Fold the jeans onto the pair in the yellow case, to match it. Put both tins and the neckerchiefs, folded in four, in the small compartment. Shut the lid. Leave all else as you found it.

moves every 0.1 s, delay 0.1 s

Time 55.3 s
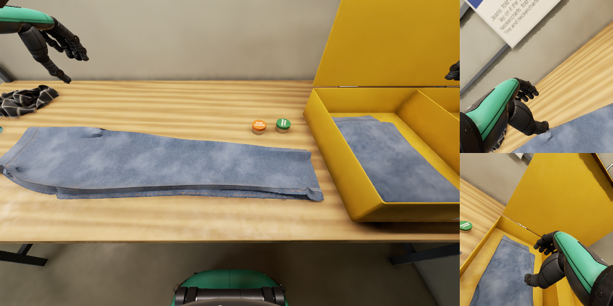C551 R614540325504598520517479596059t515510625i521584626m504584626r488584622l472587609e626517211 L415542350501597523486523404062t515492625i522415625m504415625r487414622l472412609e376539249 E500542

L548509489498515501500
L548508489498515500500t500502500m500499500r500499500l501499500
L548509490498515500500t500501500m500499500
L548510490497515501500t500501500i499499500m500499500r500499500e510508520
L547511490497515501500r500499500
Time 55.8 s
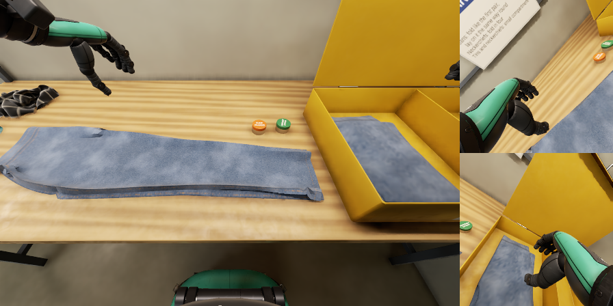C551 R614540325504598520517479596059t515510625i521584626m504584626r488584622l472587609e626517212 L441547344505598518459519411064t515493625i521414625m504414625r487413622l473410609e380544258 E500542

L547510490498516501500t500501500i500498500m500499500r500499500
L546511490498516501500i500499500r500499500l500499500
L546511490498515500500t500502500i500499500m500499500r500499500
L546512490498515500500m500499500
L546512491498515501500i500499500m500499500r500499500
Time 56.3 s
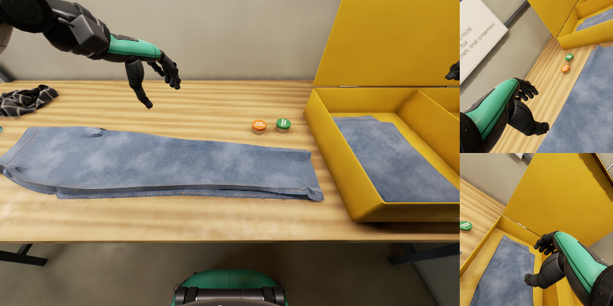C551 R614539325504598520517479596059t515510625i521584626m504584626r488584622l472587609e626517211 L466553339507599512435514425067t515494625i521412625m504412625r487412622l473410609e389550270 E500542

L545513491497515501500m500499500
L545513491497515501500t500501500i500499500m500499500r500499500l500498499
L545513490498515500500m500499500r500499500
L545513491498515500500t500502500i500498500m500498500r500498500l499497499
L546514490499513501500l499496499
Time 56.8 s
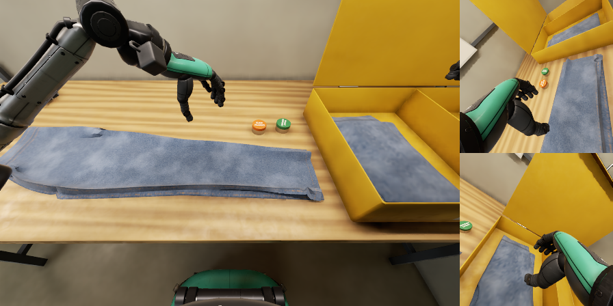C551 R614539325504598520517479596059t515510625i521584626m504584626r488584622l472587609e626517211 L491561333508600505416509446069t515495625i521411626m504411625r487411622l474412609e404555282 E500542

L547515490500511502500i500498500m500498500r500498500e530503518
L548516490500511502500l500497499e532502517
L550517490499511502500t500502500i500499500r500498500l500498499
L550518490499511502500i500499500m500499500r500499500
L549519489500511501500i500498500m500498500r500499500l500498499
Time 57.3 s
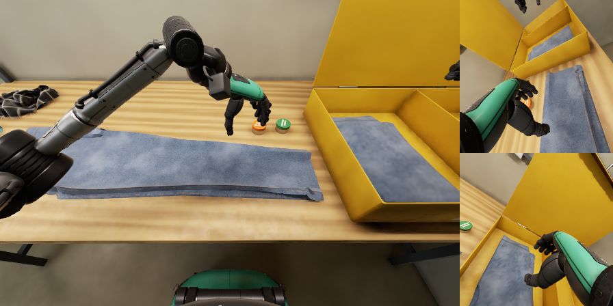C551 R614540325504598520517479596059t515510625i521584626m504584626r488584622l472587609e626517212 L517570328504600502406504465074t515498625i521409626m504409625r487408622l473408608e423557292 E500542

L547520490500510501500r500499500
L545521491500510502500t500502500m500498500r500498500
L542521491500511502500i500499500
L538521492500511501500i500498500r500498500l499496498
L532520494500510501500m500499500
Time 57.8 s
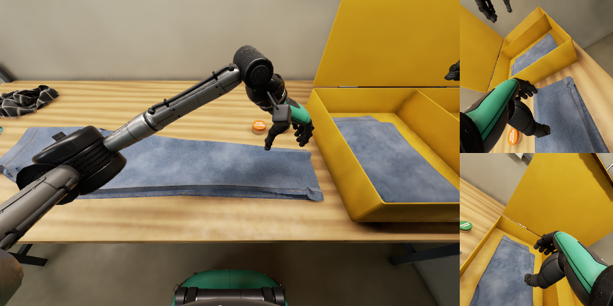C551 R614540325504598520517479596059t515510625i521584626m504584626r488584622l472587609e626517211 L541581323500600500401500485078t515500625i521407626m504407625r487406622l473408608e443559295 E500542

L527519495500510501500i500499500
L523519496500507501500
L519519497500503501500e517501499
L516518498500501500500e512497500
L514518498500501500500e509494501
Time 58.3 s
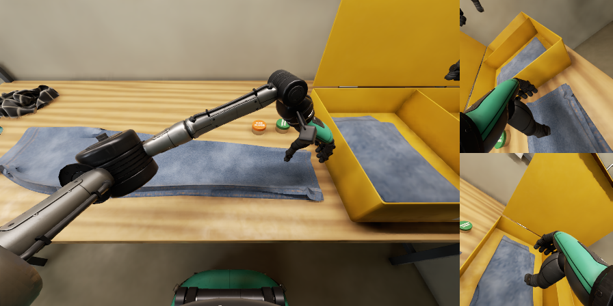C551 R614540325504598520517479596059t515510625i521584626m504584626r488584622l472587609e626517211 L554591320497600500400497498080t515500625i521406626m504406625r487405622l473408608e455558294 E500542

L512517498500501500500e508492502
L508517499500501501500e506494502
L504510500e503496501
hold
hold
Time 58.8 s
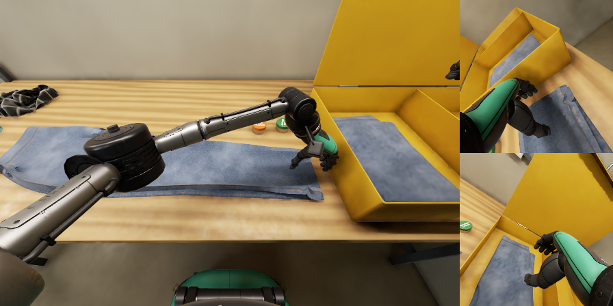C551 R614539325504598520517479596059t515510625i521584626m504584626r488584622l472587609e626517211 L559599320496600500400496500080t515500625i521406626m504406625r487405622l473408608e457555295 E500542

hold
L501505500
L503510500e501499500
L503511500e501497500
L501510500e500497501
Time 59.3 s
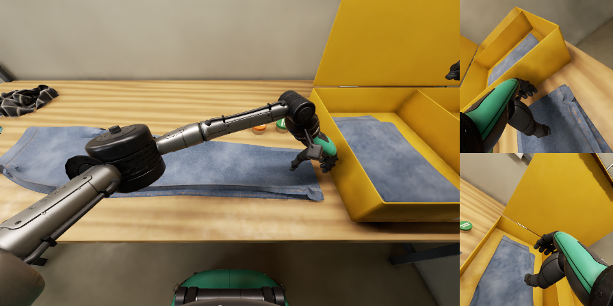C551 R614539325504598520517479596059t515510625i521584626m504584626r488584622l472587609e626516211 L560602320496600500400496500080t515500625i521406626m504406625r487405622l473408608e458555295 E500542

L500509499e499498501
L500509500e499498501
L500508501e499497500
L500507500e499498500
L500506499e499500500
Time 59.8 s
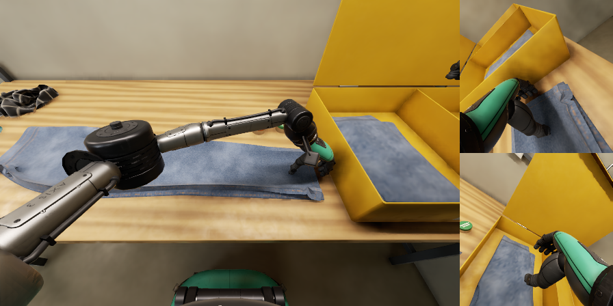C551 R614539325504598520517479596059t515510625i521584626m504584626r488584622l472587609e626517211 L560607320496600500400496500080t515500625i521406626m504406625r487405622l473408608e458554295 E500542

L500505500e499501499
L500503500
hold
hold
hold
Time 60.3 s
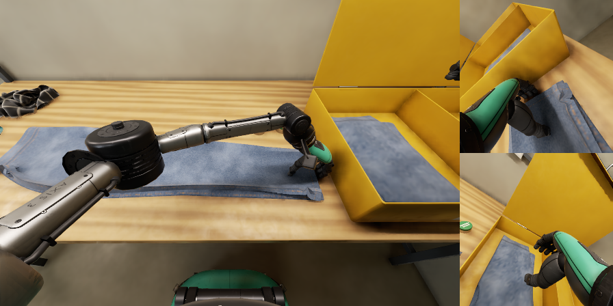C551 R614540325504598520517479596059t515510625i521584626m504584626r488584622l472587609e626517212 L560608320496600500400496500080t515501625i521406626m504406625r487405622l473408608e458554295 E500542

L497502500t501500500m500501500r500504500l499500500
L496502500t500493500i500503500m500502500r500506500l499501501
L495502500500500500500t501482501i500509501m500506500
L495502500t501479500i500511501m500507500r500503500
L496502500t501471498i500515500m500510500r500503500l500502500
L497503499t502467494i500516498m500510499r500504500l500503501
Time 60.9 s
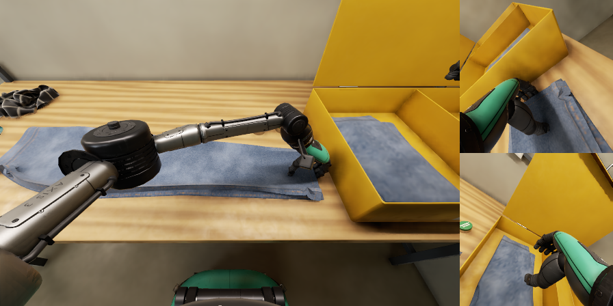C551 R614539325504598521517479596059t515510625i521584626m504584626r488584622l472587609e626517212 L558608320496600500400496499062t515490625i521415626m504412625r487411622l472409609e457554296 E500542

L498503499t502469492i500516497m500512498r500508500l500507500
L498503499i500514497m500514498r500512500l500511500
L498502499t501491498i500507499m500511500r500515500l500515500
L498501500t500501501r500512500l500509500
L498500500t500506503i500498501m500501501r500505500
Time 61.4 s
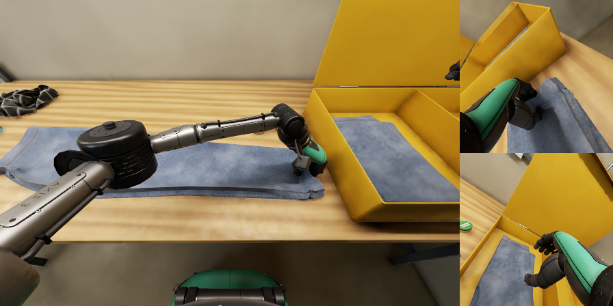C551 R614540325504598520517479596059t515510625i521584626m504584626r488584622l472587609e626517211 L556608320496600500400496500017t516463620i521433624m504429624r487426622l472425609e454555296 E500542

L497501500t499511503i500496501m500498501r500499500l500499500
L497501499t499515503i500493501m500496501r500496500l500497500
L496501500t499512503i500497501m500500501r500499500l500499500
L496502500t500511502m500501500l500501500
Lt500504502m500503500r500503500
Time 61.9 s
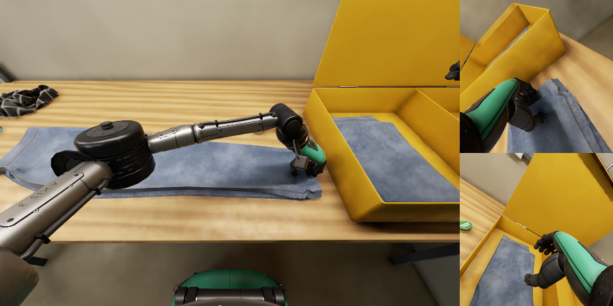C551 R614540325504598520517479596059t515510625i521584626m504584626r488584622l472587609e626517212 L555608320497600500400497500032t515474624i521427625m504427626r487427622l472425609e453555296 E500542

L497503500t500498500i500502500m500502499r500506500l500506500
L496503500t501486497i500507499m500504499
Lt503475492i500514497m500507498r500504500l500505500
L498502500t504470488i500517495m500509497r500503500
Lt503478491m500508498r500503500l500503500
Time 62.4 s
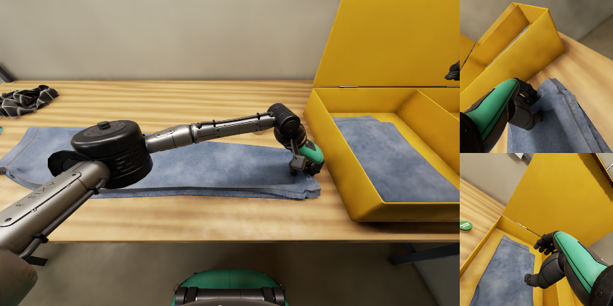C551 R614540325504598520517479596059t515510625i521584626m504584626r488584622l472587609e626517211 L554608320496600500400496499011t516461621i521436624m504433624r487433622l472431609e452555296 E500542

Lt502488496i499508498r500503500l500503500
L500501500t502488495i499508498m501506499r500503500l500504500
L499501500t502487495i499509498m501507499r500504500
Lt502489496r500504500l500503500
Lt501491497i500507498m500505499l500503500
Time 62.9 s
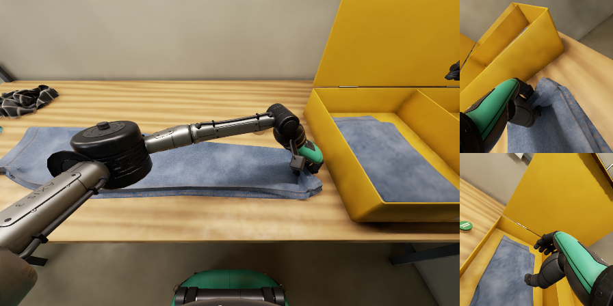C551 R614539325504598520517479596059t515510625i521584626m504584626r488584622l472587609e626517212 L554608320497600500400497500004t516457620i520438624m505436624r487438622l472436610e452555296 E500542

Lt502489495i500509497m500506498r500503500
Lt502485494i500511497m500507498
L498501500t503482492i500512496m500508497
Lt503480491i500514495m500509497l500501500
Lt503479490i499515495m500509497r500502499l500502500
L499502500
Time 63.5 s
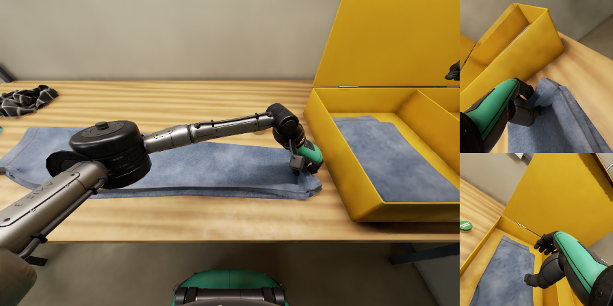C551 R614540325504598520517479596059t515510625i521584626m504584626r488584622l472587609e626517211 L554608320497600500400497500003t516456621i521439625m504437625r487441622l472440610e452555296 E500542

Lm500509497
Lt503479489i500516494m500510497r500502500l500501500
Li500516494
Lt503478489l500501500
Ll500501500
Li499517494m501510496r501502500
Ll500501500
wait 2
L498499500
L498496500l500501500
L497493500t503477488
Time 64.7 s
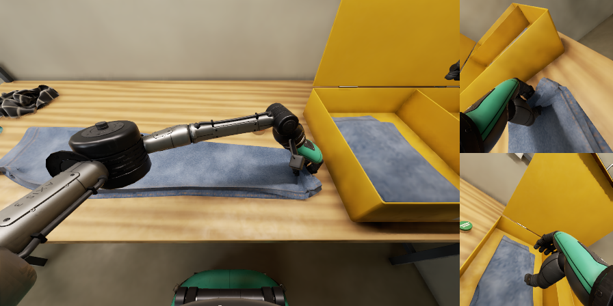C551 R614540325504598520517479596059t515510625i521584626m504584626r488584622l472587609e626517211 L553607320497600500400497500003t516456621i522439625m504439625r488443622l473441610e451555296 E500542

L497489500
L497487500
L497486499
L496485500500500497500
L494483501500500494500
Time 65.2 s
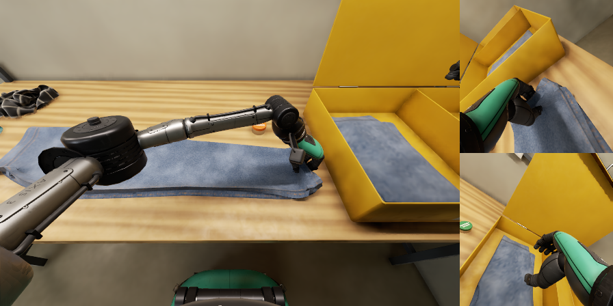C551 R614540325504598520517479596059t515510625i521584626m504584626r488584622l472587609e626517211 L552602320497600500400497500002t517456621i522439625m504439625r488443622l473442610e448553297 E500542

L492481501500500492500m500510496
L491479500500500492500e480498500
L491476500500500492500e481496500
L492476501500500493500r500501500e483497500
L495485501i498518493
